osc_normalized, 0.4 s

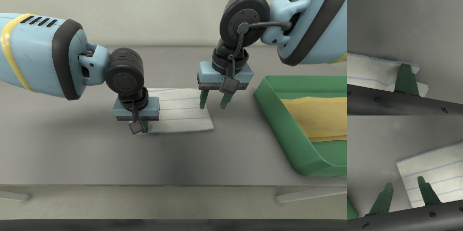R 491 -115 94, 1 0 -100, 0 100 0, 51. L 457 95 15, 0 0 -100, 0 100 0, 0. Base. Head 0 52. Camera 228 0 372, 62 0 -78, 0 -100 0

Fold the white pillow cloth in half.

[0.000, 0.000, 0.000, 0.000, 0.000, 0.000, 0.08, 0.000, -0.005, 0.065, 0.009, -0.003, 0.000, 0.82, 0.000, 0.000, 0.000, 0.000, 0.000]
